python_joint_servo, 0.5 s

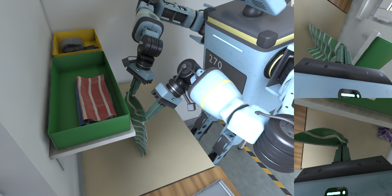R joints 121 21 -109 102 83 -71 -121, 501 -59 1078, 38 0 -93, 39 -91 16, 2. L joints 100 35 -89 123 45 -89 8, 497 114 1093, 70 0 -71, 70 17 69, 2. Torso joints 501. Base. Camera 669 521 1553, -29 -71 -65, -93 36 1
right.servo_j([2.106, 0.364, -1.894, 1.788, 1.441, -1.248, -2.121])
right.gripper.move(0.002)
left.servo_j([1.750, 0.614, -1.553, 2.144, 0.780, -1.552, 0.135])
left.gripper.move(0.002)
torso.move(0.501)
base.move(0.000, 0.000, 0.000)

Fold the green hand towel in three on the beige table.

right.servo_j([2.106, 0.365, -1.894, 1.788, 1.442, -1.247, -2.122])
right.gripper.move(0.000)
left.servo_j([1.750, 0.614, -1.553, 2.144, 0.780, -1.552, 0.134])
left.gripper.move(0.000)
